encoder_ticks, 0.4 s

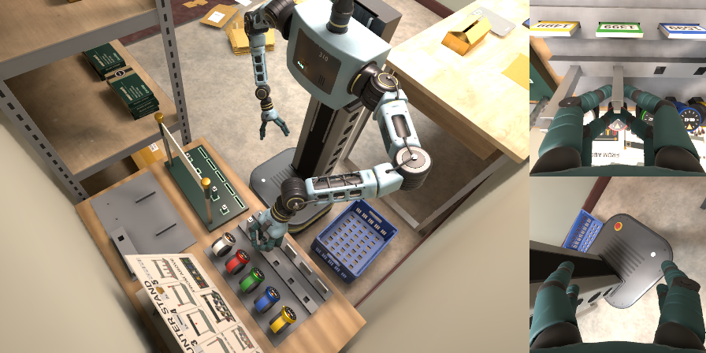R joints -23 52 -61 88 121 -8 7, 63 -167 562, 6 61 -79, 63 -64 -45, 112, tips 19 -66 131, 19 66 131, -19 66 131, -19 -66 131. L joints 95 62 -106 96 75 -58 -49, 582 329 928, 42 1 -91, -2 100 0, 8, tips 19 12 130, 19 -12 130, -19 -4 128, -19 6 128. Torso joints 697. Base. Camera 860 562 1880, -39 -36 -85, -78 62 9
1782,2640,1352,3054,3420,1952,2123,112,19,-66,131,19,66,131,-19,66,131,-19,-66,131,3129,2755,839,3137,2899,1389,1487,8,19,12,130,19,-12,130,-19,-4,128,-19,6,128,697,0,0,2048

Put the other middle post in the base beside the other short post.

1782,2641,1350,3055,3420,1953,2124,112,19,-66,131,19,66,131,-19,66,131,-19,-66,131,3255,2728,877,3150,2985,1251,1477,0,19,-7,121,19,18,111,-19,20,112,-19,-17,114,697,0,0,2048
